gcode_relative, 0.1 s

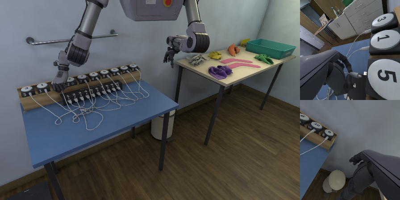R 190 -250 205, 0 0 -100, 100 0 0, 96, tips 15 -12 123, 26 105 124, 5 106 125, -16 106 122, -40 102 103. L 193 522 98, 3 -7 -100, 82 -57 6, 0, tips 12 -38 108, 21 -54 110, 5 -45 62, -12 -43 55, -28 -40 51. Base. Camera -948 399 695, 77 -34 -54, -38 -92 4

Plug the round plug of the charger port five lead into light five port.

T2 G91 G1 X2.2 Y0.1 Z0.5 A-0.3 B1.0 C0.1 S0.0
